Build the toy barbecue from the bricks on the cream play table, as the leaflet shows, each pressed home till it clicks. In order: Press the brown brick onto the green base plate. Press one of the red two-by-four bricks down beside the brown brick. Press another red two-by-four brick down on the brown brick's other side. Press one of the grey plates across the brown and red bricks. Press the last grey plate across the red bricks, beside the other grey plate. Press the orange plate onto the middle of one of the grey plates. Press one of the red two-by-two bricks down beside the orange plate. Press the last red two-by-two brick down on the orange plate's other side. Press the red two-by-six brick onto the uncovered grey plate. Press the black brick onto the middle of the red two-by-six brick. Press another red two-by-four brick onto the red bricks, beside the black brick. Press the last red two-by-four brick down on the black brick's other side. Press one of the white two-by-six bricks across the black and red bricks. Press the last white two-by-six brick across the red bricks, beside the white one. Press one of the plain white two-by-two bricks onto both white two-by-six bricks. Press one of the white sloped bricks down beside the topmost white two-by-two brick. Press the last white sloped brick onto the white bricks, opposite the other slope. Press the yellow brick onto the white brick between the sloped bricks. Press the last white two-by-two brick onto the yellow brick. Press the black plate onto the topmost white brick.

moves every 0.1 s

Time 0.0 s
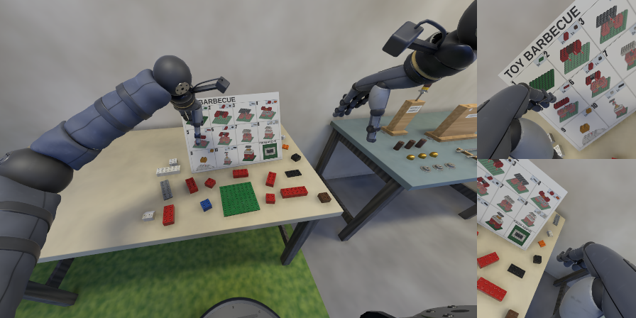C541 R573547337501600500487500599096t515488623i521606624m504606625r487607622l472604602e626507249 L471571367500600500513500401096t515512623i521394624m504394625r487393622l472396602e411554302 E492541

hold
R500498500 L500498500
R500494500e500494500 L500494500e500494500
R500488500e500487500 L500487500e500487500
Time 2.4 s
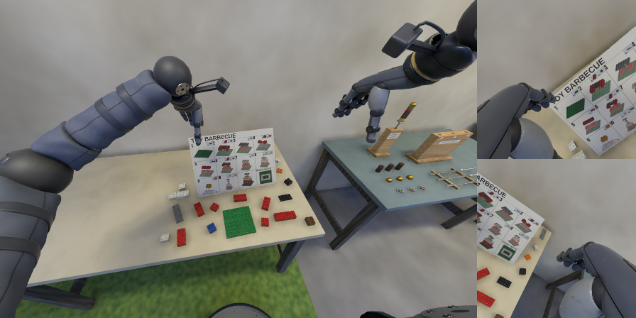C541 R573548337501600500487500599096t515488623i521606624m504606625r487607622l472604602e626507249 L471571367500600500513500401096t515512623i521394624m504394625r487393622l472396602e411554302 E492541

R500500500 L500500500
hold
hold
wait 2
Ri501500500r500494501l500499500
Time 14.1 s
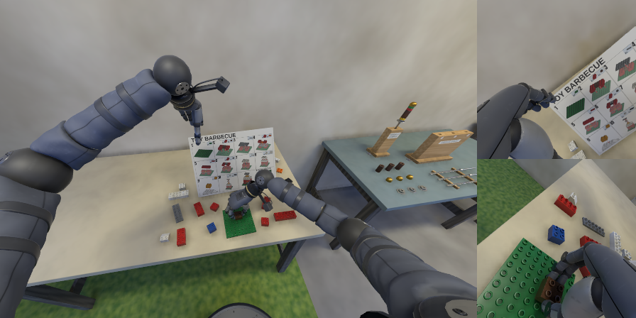C541 R504662342500600501402500480026t515525624i523566625m506566625r490543556l478542551e585612297 L471571367500600500513500401096t515512623i521394624m504394625r487393622l472396602e411554302 E492541

hold
hold
R500500500
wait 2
R499501500
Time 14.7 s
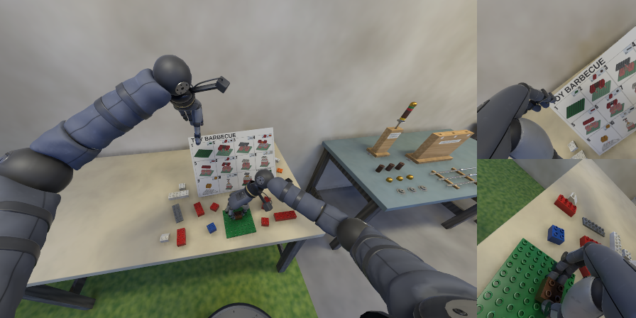C541 R504662342500600500402500480026t515525624i523566625m506566625r490543556l478542551e585612297 L471571367500600500513500401096t515512623i521394624m504394625r487393622l472396602e411554302 E492541

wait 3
R500500500
R500499500
R500500500
hold
R500501500
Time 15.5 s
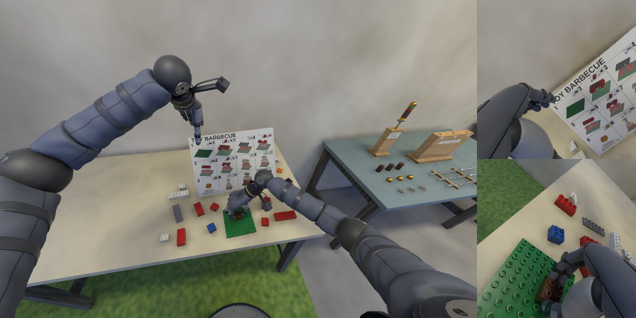C541 R504662342500600501402500480026t515525624i523566625m506566625r490543556l478542551e585612297 L471571367500600500513500401096t515512623i521394624m504394625r487393622l472396602e411554302 E492541

hold
hold
R500500500500501500500
R500499501
R500500501
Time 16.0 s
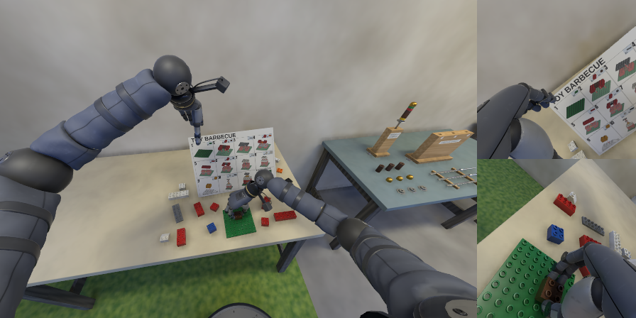C541 R504662343500600500402500481026t515525624i523566625m506566625r490543556l478542551e585612297 L471571367500600500513500401096t515512623i521394624m504394625r487393622l472396602e411554302 E492541

hold
hold
R500504499
R501507499
R501509499
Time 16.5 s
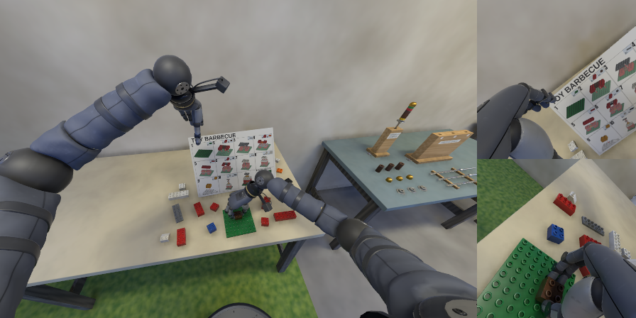C541 R504663343500600501402500481026t515525624i523566625m506566625r490543556l478542551e585612297 L471571367500600500513500401096t515512623i521394624m504394625r487393622l472396602e411554302 E492541

R501511499
R501510500
R502511499
hold
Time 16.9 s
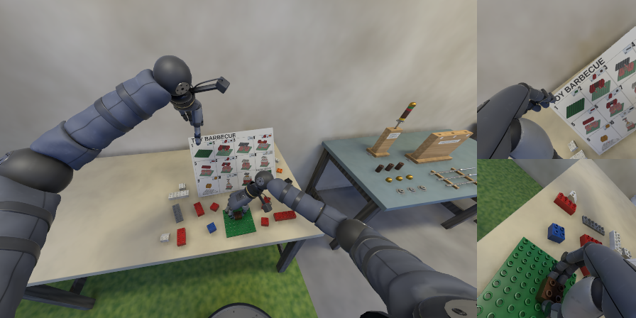C541 R504664343499600501402499481025t515525624i523566625m506566625r490543556l478542551e584612298 L471571367500600500513500401096t515512623i521394624m504394625r487393622l472396602e411554303 E492541

hold
hold
R502505500499500499500t501516496i499493498m500493498
R501501500t499500500i500499500m500499500
R501500501t500498500i500501500m500501500
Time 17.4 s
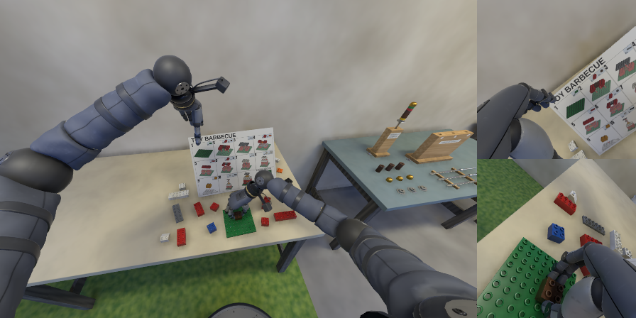C541 R504663343500600500402500481028t514524624i523567625m506567625r490543556l478542551e585612297 L471571367500600500513500401096t515512623i521394624m504394625r487393622l472396602e411554302 E492541

Rt500498500i500502500m500502500
R501500500t500497500i500504500m500504500
R500497500t500493500i500508500m500508500r500499502l500500502
R500487500t500486500i500516500m500516500r500497503l500499504
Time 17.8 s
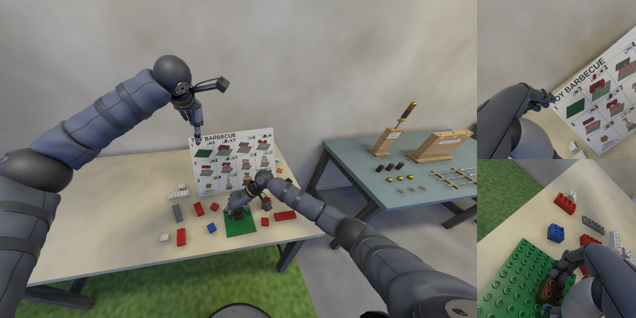C541 R504662343500600500402500481040t514518624i524573625m506574625r490542557l478541552e584612297 L471571367500600500513500401096t515512623i521394624m504394625r487393622l472396602e411554302 E492541

R502477501500502500500t501480500i500522500m500521500r500498506l500499503
R510477504500512500500t501482500i500519500m500519500r500499504l501498504
R518482508500524500500l501499504
R521489510500531500500t500495500r500500502l501499503
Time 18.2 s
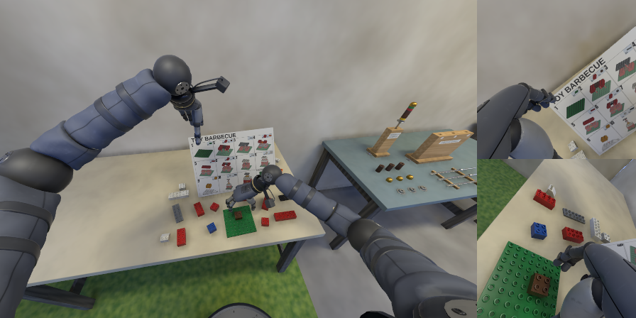C541 R510653345500600500400500506082t515498624i524595625m506595625r490540562l478539558e591610296 L471571367500600500513500401096t515512623i521394624m504394625r487393622l472396602e411554302 E492541

R520496510500533500500r500500502
R519499509500534501500r500500502l500500501
R518500508500535501500r500500502l500500501
R516501508499535500500r500500502
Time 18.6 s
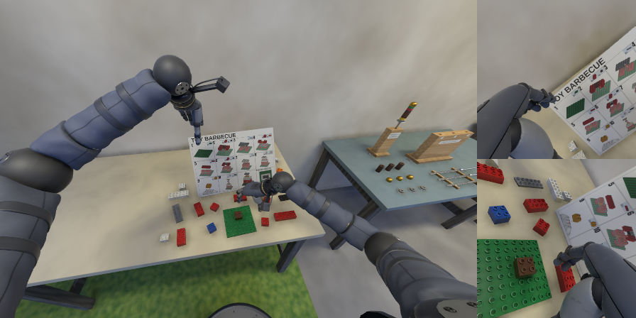C541 R518653349500600500416500555083t515497625i524595625m506596625r490540565l478539559e599612287 L471571367500600500513500401096t515512623i521394624m504394625r487393622l472396602e411554302 E492541

R516501508500534500500
R516501508500534500500
R515501507500535499500
R515502508500535499500
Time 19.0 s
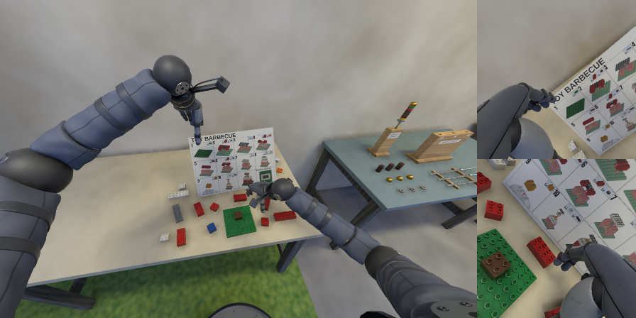C541 R525653353500600501456499590083t515497625i524595625m506596625r490540565l478539559e598617281 L471571367500600500513500401096t515512623i521394624m504394625r487393622l472396602e411554302 E492541

R516502508500535500500
R518503508499535500500
R518503509499534499500e481510498
R517504509499530499500e482507501
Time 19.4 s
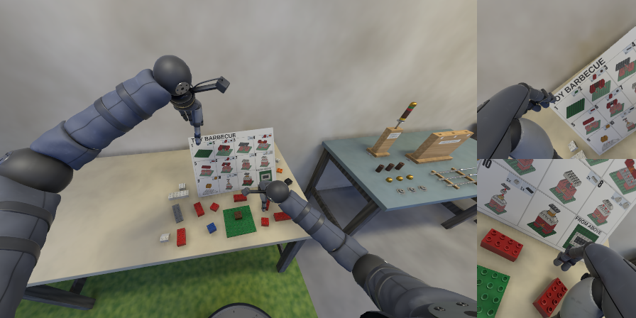C541 R533654357499600500506500600083t515497625i524595625m506596625r490540565l478539559e591623278 L471571367500600500513500401096t515512623i521394624m504394625r487393622l472396602e411554302 E492541

R516505508500526499500e484506501
R513505506500520499500
R510505505500514499500
R506504503500508500500
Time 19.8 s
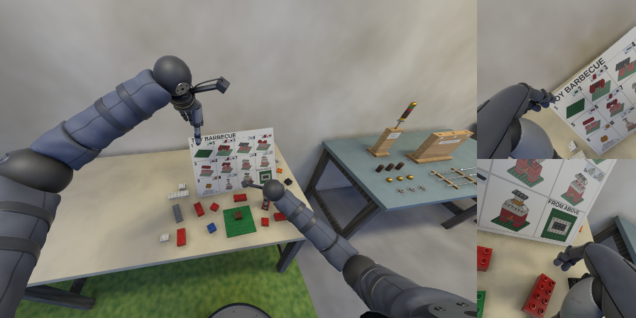C541 R539656359500600501533500595083t515497625i524595625m506596625r490540565l478539559e585625278 L471571367500600500513500401096t515512623i521394624m504394625r487393622l472396602e411554302 E492541

R503503501499504500500
hold
hold
hold
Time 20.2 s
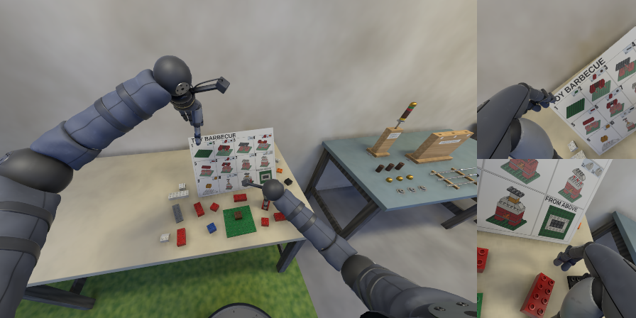C541 R539657360500600500535500594083t515497625i524595625m506596625r490540565l478539559e585625278 L471571367500600500513500401096t515512623i521394624m504394625r487393622l472396602e411554302 E492541

R499507501501499500500t500504500i500495500m500495500
R499514501
R499517500t500504500i500495500m500495500
R499515500t500504500i500495500m500495500
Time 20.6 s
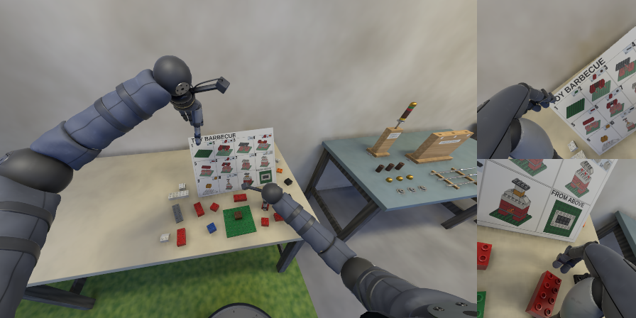C541 R539662360500600500534500594073t515502625i524590625m506590625r490540565l478539559e584626277 L471571367500600500513500401096t515512623i521394624m504394625r487393622l472396602e411554302 E492541

R500511500t500504500i500495500m500495500
R500506500t500504500i500495500m500495500
R500503500t500504500i500495500m500495500
Rt500504500i500495500m500495500
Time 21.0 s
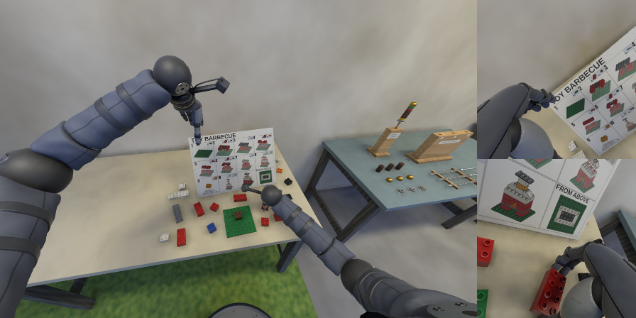C541 R539665360500600501534500594062t515506625i524584625m506584625r490540565l478539559e584627276 L471571367500600500513500401096t515512623i521394624m504394625r487393622l472396602e411554302 E492541

Rt500504500i500495500m500495500
Rt499500500i500499500m500499500
R500498500t500512500i500495500m500495499r500501499l501500499
R500487500t501525498i499489499m500490498r500500497l501500497
R498474499500499500500t503534494i499485498m500485496
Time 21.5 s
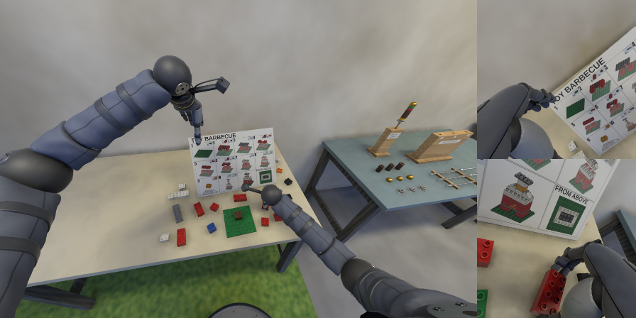C541 R538663360500600501534499594059t515508625i524582625m506582625r490540564l479539558e584626276 L471571367500600500513500401096t515512623i521394624m504394625r487393622l472396602e411554302 E492541

R489462494500496499500i499485498r500500497l501500497
R478456487500492499500t503533494i499482498m499483496r500500497l501500498e497494514
R462467479499485500500t502532494l500500498
R451486473499480500500r500500497l500500498
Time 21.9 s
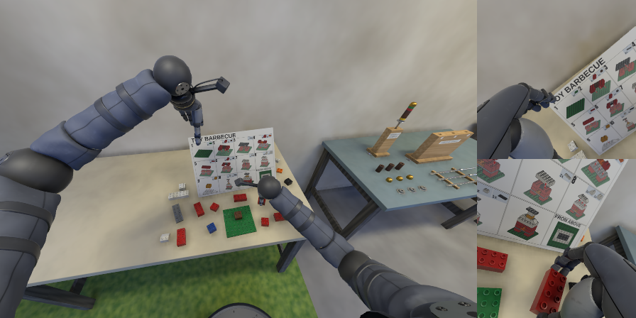C541 R529647355500600501521499598058t515509625i524582626m506582625r490540561l479539555e582625281 L471571367500600500513500401096t515512623i521394624m504394625r487393622l472396602e411554302 E492541

R445501470500478500500
R446510471500478500500r500501497l500501498
R453515474500481500500
R461516478500486501500e488504497
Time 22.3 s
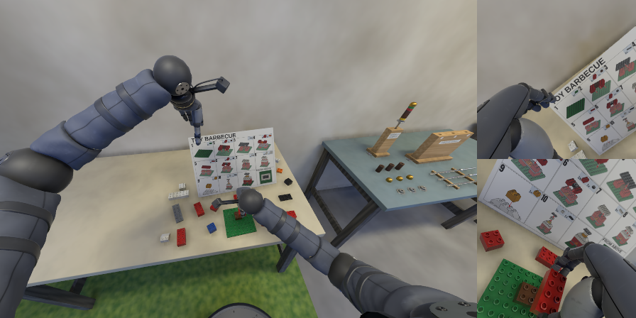C541 R506650343501600501490499599057t515509625i524581626m506582625r490540557l479540553e575627280 L471571367500600500513500401096t515512623i521394624m504394625r487393622l472396602e411554302 E492541

R472515484499491501500r499501499l500501499
R481512490500494501500
R490508494500497500500
R496504497i498483497r500502499l500501499
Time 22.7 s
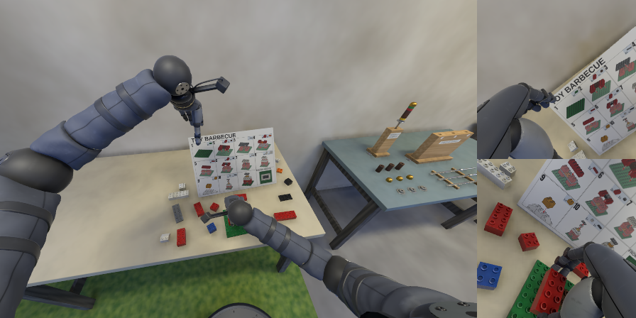C541 R497655337501600501480500598057t515509625i524581626m506582625r490541557l478541552e572628279 L471571367500600500513500401096t515512623i521394624m504394625r487393622l472396602e411554302 E492541

R499502499
hold
hold
hold
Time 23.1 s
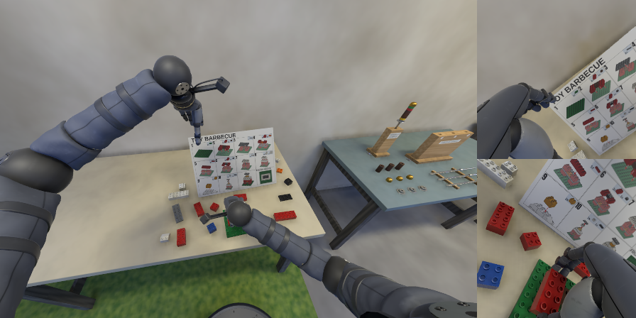C541 R497656337501600500480500598057t515509625i523581625m506581625r490543556l478542551e572629278 L471571367500600500513500401096t515512623i521394624m504394625r487393622l472396602e411554302 E492541

R500503501499499501500
R501506503499499502500
R501508502499500502500
R501510500
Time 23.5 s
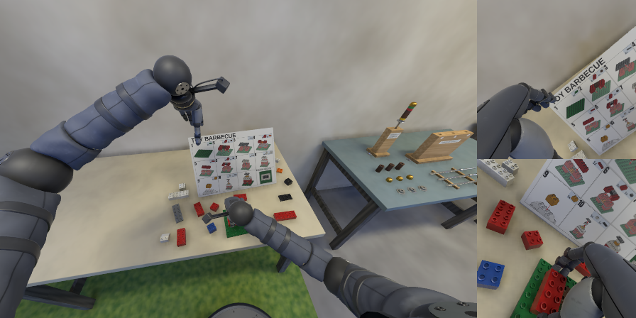C541 R497659338498600499479501598057t515509625i523581625m506581625r490543556l478542551e572629278 L471571367500600500513500401096t515512623i521394624m504394625r487393622l472396602e411554302 E492541

R501510500
R502509500
R501506500
R501505500
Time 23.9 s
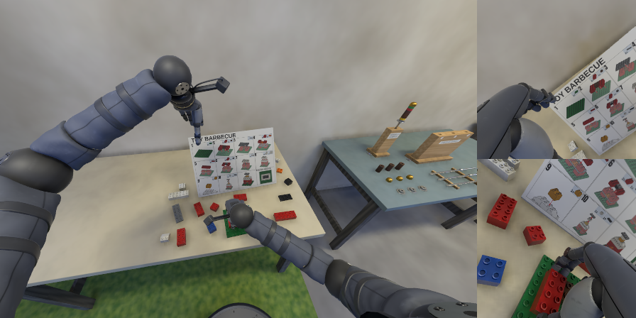C541 R497662338498600499479501598057t515509625i523581625m506581625r490543556l478542551e573629276 L471571367500600500513500401096t515512623i521394624m504394625r487393622l472396602e411554302 E492541

R500506500
R501508499
R501510499
R501512499
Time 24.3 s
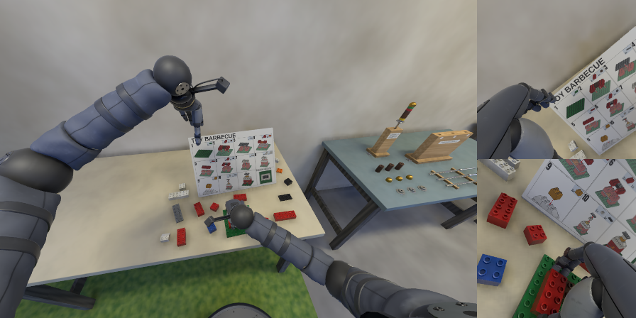C541 R497663339498600500479500598057t515508624i523580625m506580625r490543556l478542551e573630276 L471571367500600500513500401096t515512623i521394624m504394625r487393622l472396602e411554303 E492541

R502514499
R502514499t502534494i499485498m500486497
R502512498
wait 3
Lr500502500
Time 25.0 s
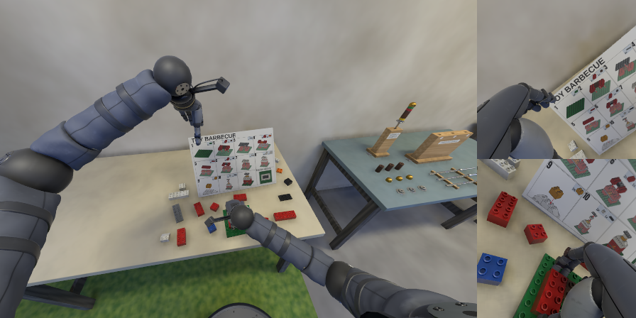C541 R497664339497600500479500598057t515508624i523580625m506580624r490543556l478542551e573630276 L471571367500600500513500401096t515512623i521394624m504394625r487393622l472396602e411554303 E492541

Li501500500m501500500r500520501l501508504
Li502500500r501552487l503537506
Li502500500m502500500r502562457l507561486
Lr502541448l506552460
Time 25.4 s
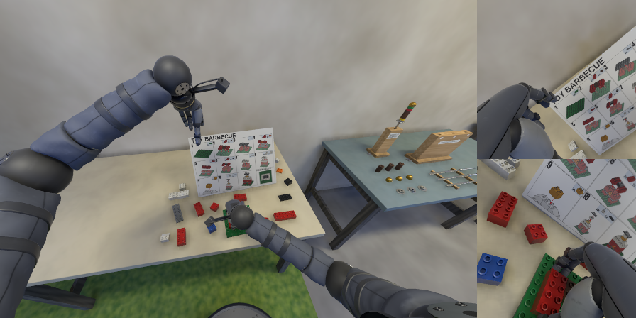C541 R497664339497600500479500598057t515508624i523580625m506580624r490543556l478542551e573630276 L471571367500600500513500401096t515512623i523395624m505394625r488447606l475436607e411554303 E492541

Lr502513462l504525456
Lr501501488
Lr500500498l501500492
Lr500500497l500500495
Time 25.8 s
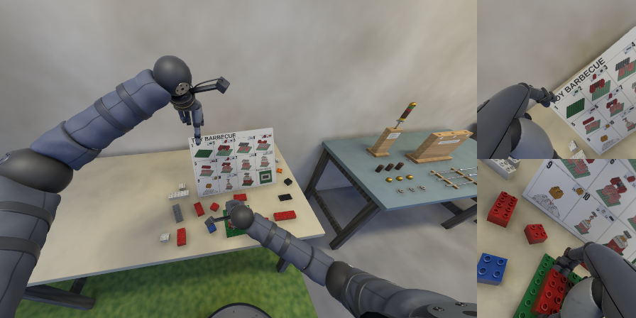C541 R497664339497600500479500598057t515508624i523580625m506580624r490543556l478542551e573630276 L471571367500600500513500401096t515512623i523394624m506394625r490460570l479461563e411554303 E492541

Re502501497 Ll500499497e506513503
Lr500500498l500500497e512525505
L500502502r500500499e515529505
Le519529505
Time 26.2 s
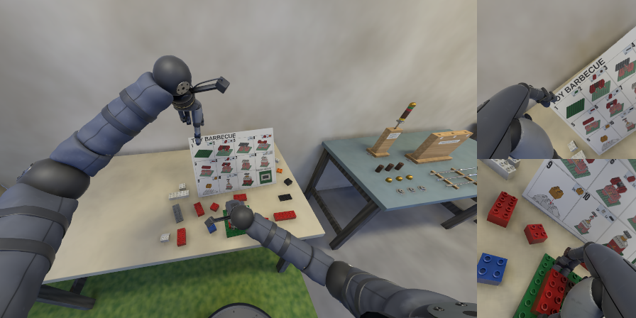C541 R497664339497600500479500598057t515508624i523580625m506581624r490543556l478542551e573630276 L471571367500600500513500401096t515512623i523394624m506394625r490460567l479461560e415562304 E492541

Le520528504
Le522527503
Le522524502
Le516516501
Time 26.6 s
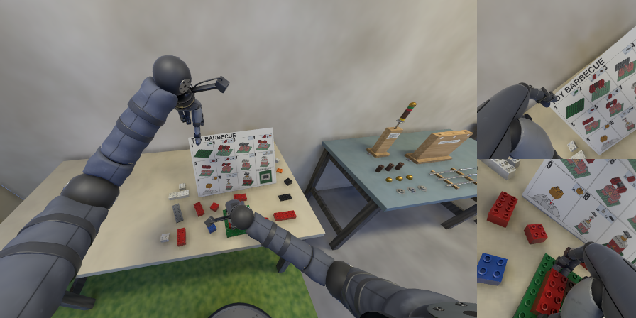C541 R497664339497600500479500598057t515508624i523580625m506581624r490543556l478542551e573630276 L471571367501600500513500401096t515512623i523394624m506394625r490460566l479461559e425574306 E492541

hold
hold
hold
R501506500500500498500t502527497i500487499m500488498
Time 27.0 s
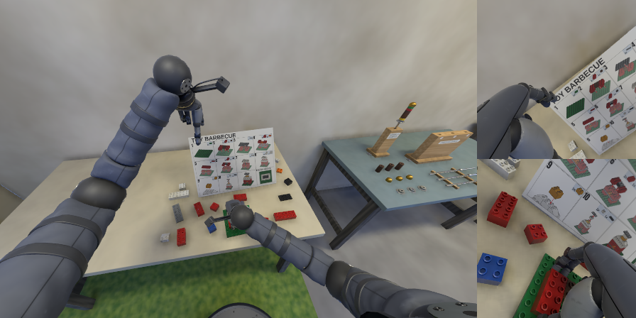C541 R497664339498600500479500598057t515508624i523581625m506581625r490543556l478542551e573630276 L471571367500600500513500401096t515512623i523394624m506394625r490460566l479461559e426576306 E492541

R500501500t501511500i500495500m500495500
R500500500t500499500i500501500m500501500
R500501500500500499500t500498500i499502500m500502500
R500500500t500498500i499503500m500503500
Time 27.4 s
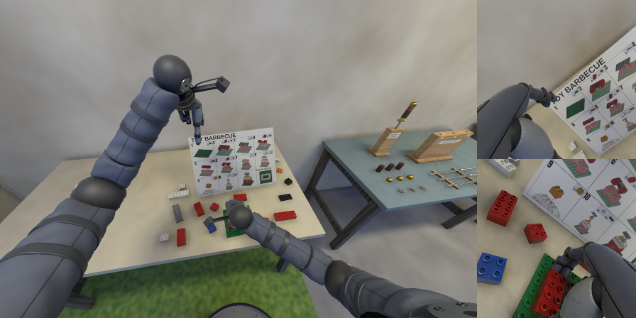C541 R497663338500600500479500598062t515505624i523583625m506583625r490543556l478542551e573630276 L471571367500600500513500401096t515512623i523394624m506394625r490460566l479461559e427575305 E492541

R500497500t500497500i500504500m500504500
R500488500t500491500i500511500m500511500r500499502l500500502
R503477501t500493500i501511500m500511500r500498506l501498505
R515467504500499500500t500496500r500499504l501497505e513492511
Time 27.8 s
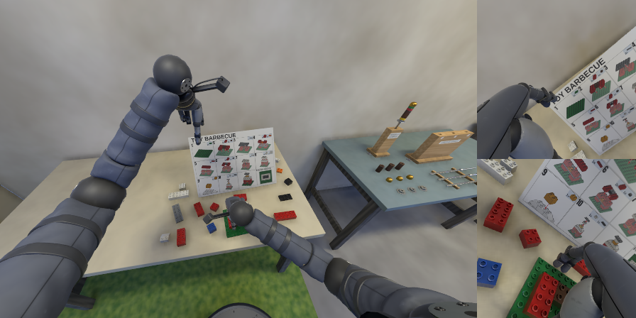C541 R498656338500600500479500598081t515497624i523594625m506594625r490541560l478541554e573629277 L471571367500600500513500401096t515512623i523394624m506394625r490460566l479461559e427575305 E492541

R531462507500497500500l501498505
R544467510500496500500t500501500r500498503l500500503
R553476512500495500500r500498504l500500502
R557482513500494500500l500500502
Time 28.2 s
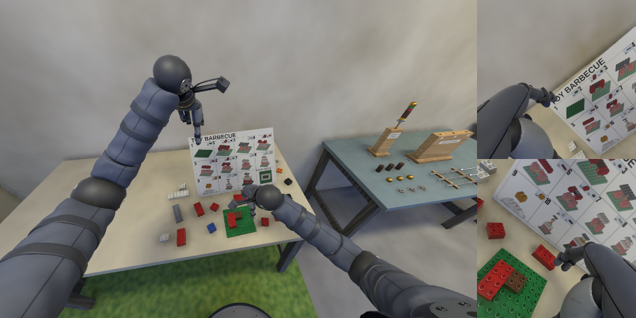C541 R519643343500600500472500596082t515498624i524595625m506595625r490539564l478539558e588623280 L471571367500600500513500401096t515512623i523394624m506394625r490460566l479461559e426575305 E492541

R556485513499494500500r500500502
R550489511499495500500
R542493509500496500500r500501501
R531497507r500501501
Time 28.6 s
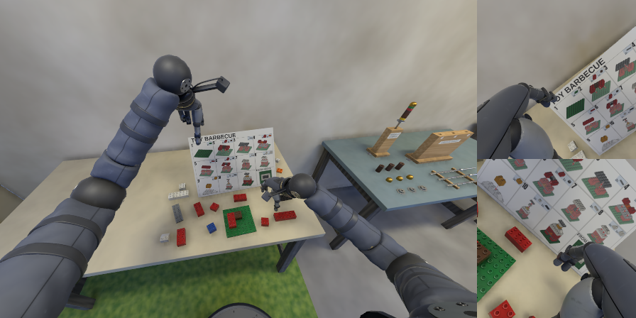C541 R539639348500600500466500594082t515498624i524595625m506595625r490540565l478539559e606614276 L471571367500600500513500401096t515512623i523394624m506394625r490460566l479461559e426575305 E492541

R522499505500499500500
R512501503
R505503502
hold
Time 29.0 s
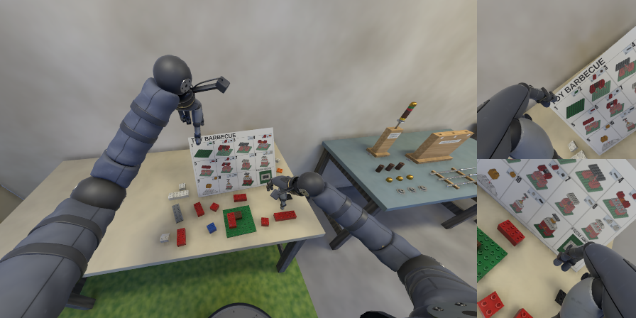C541 R544639349499600500465500594082t515498624i524595625m506595625r490540566l478539559e611611274 L471571367500600500513500401096t515512623i523394624m506394625r490460566l479461559e426575305 E492541

R501501500
hold
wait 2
L499503500
L496509499500499500500
